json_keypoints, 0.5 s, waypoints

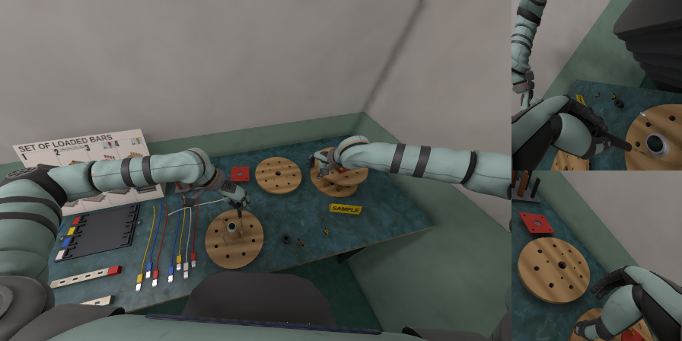R 509 -199 172, 0 0 -100, 94 34 0, 42, tips 13 12 105, 20 66 105, 6 67 106. L 340 74 180, 3 -4 -100, 6 100 -4, 6, tips 13 -30 104, 20 -48 105, 5 -49 105. Base. Head 3 49. Camera 80 4 664, 65 3 -76, 5 -100 0
{"right": {"points": [508.7, -199.0, 292.0, 479.2, -209.7, 172.0, 538.0, -188.7, 171.9], "thumb": [12.5, 11.6, 104.9], "index": [20.4, 66.4, 105.5], "middle": [5.9, 67.0, 105.8]}, "left": {"points": [336.7, 79.2, 299.5, 341.2, 86.7, 179.1, 339.6, 61.1, 180.2], "thumb": [13.0, -30.3, 104.2], "index": [20.1, -48.0, 105.1], "middle": [5.1, -49.1, 105.3]}, "base": [0.0, 0.0, 0.000], "head": [0.052, 0.848]}

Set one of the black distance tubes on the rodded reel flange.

{"right": {"points": [508.8, -198.9, 292.4, 479.5, -209.4, 172.3, 538.6, -188.5, 172.4], "thumb": [12.7, 11.0, 104.8], "index": [20.4, 66.6, 105.5], "middle": [5.8, 67.1, 105.7]}, "left": {"points": [337.2, 78.1, 217.5, 341.1, 83.9, 97.3, 339.8, 63.9, 98.0], "thumb": [13.3, -38.8, 101.3], "index": [19.1, -43.2, 103.5], "middle": [5.1, -44.1, 102.3]}}
